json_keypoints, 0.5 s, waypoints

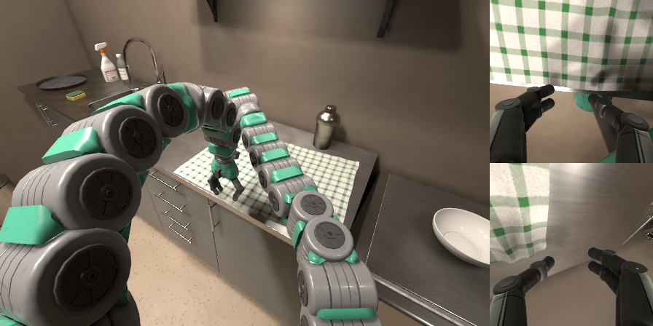R 1038 -282 63, 71 -7 -70, 50 74 44, 50, tips 0 -34 145, 12 33 146, -12 33 147. L 546 -138 42, 0 0 -100, -76 -65 0, 50, tips 0 34 145, 12 -33 147, -12 -33 146. Camera 31 -28 593, 74 -25 -63, -32 -95 0
{"right": {"points": [952.3, -273.7, 147.3, 1019.9, -308.2, 47.9, 1055.2, -256.1, 78.5], "thumb": [0.0, -34.2, 145.2], "index": [11.5, 32.7, 146.3], "middle": [-11.5, 33.1, 146.9]}, "left": {"points": [546.4, -138.8, 162.3, 519.6, -160.9, 42.2, 573.0, -115.5, 42.4], "thumb": [0.0, 34.0, 145.4], "index": [11.5, -33.1, 146.5], "middle": [-11.5, -33.2, 146.5]}}

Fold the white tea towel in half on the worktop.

{"right": {"points": [833.6, -390.9, 178.5, 858.7, -423.8, 60.4, 903.8, -371.8, 76.7], "thumb": [0.0, -34.7, 145.4], "index": [11.5, 32.9, 146.2], "middle": [-11.5, 33.7, 146.3]}, "left": {"points": [533.4, -169.1, 162.3, 506.5, -191.3, 42.2, 559.9, -145.8, 42.4], "thumb": [0.0, 34.4, 145.4], "index": [11.5, -33.8, 146.5], "middle": [-11.5, -33.3, 146.2]}}
